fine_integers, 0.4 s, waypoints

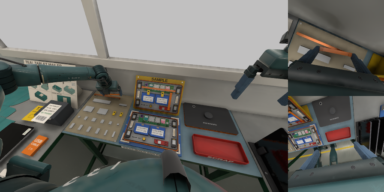R 387 -255 1058, 0 0 -100, 0 -100 0, 110. L 562 321 805, 34 6 -94, 18 -98 0, 102. Base. Head 12 43. Camera 110 17 1265, 71 15 -69, 21 -98 0
38652,-25530,105829,-31409,1,-9,11000,56210,32137,80539,-30479,-2836,-5513,10226,0,0,0,2093,7579

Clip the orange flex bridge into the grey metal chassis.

38644,-25526,105836,-31410,1,-15,11000,47530,25943,80933,-29046,-7798,-5176,9576,-4,0,0,2088,7579
